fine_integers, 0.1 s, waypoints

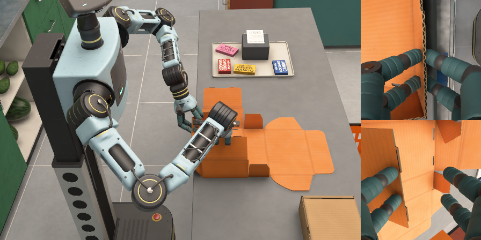R 446 -61 1035, 2 58 -81, 4 81 58, 50, tips 19 -33 132, 19 33 131, -19 33 131, -19 -33 131. L 347 67 916, 32 -35 -88, -93 4 -36, 0, tips 18 8 128, 19 -5 127, -19 -5 127, -19 7 128. Base. Camera 405 -1112 2070, -7 73 -68, 100 4 -5
44616,-6117,103486,677,29801,9608,4992,1913,-3346,13181,1857,3266,13144,-1857,3288,13079,-1857,-3303,13099,34663,6669,91600,-20279,22640,-7678,0,1772,813,12765,1857,-458,12685,-1857,-527,12697,-1857,725,12775,0,0,0

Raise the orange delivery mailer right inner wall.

49860,-9901,104787,3161,28876,9400,4568,1858,-2864,13079,1857,2982,13096,-1857,3004,13080,-1857,-2983,13098,34672,6632,91585,-20302,22640,-7689,0,1813,-853,11754,1857,2014,10911,-1757,2068,10899,-1857,-2453,10380,28,-31,3
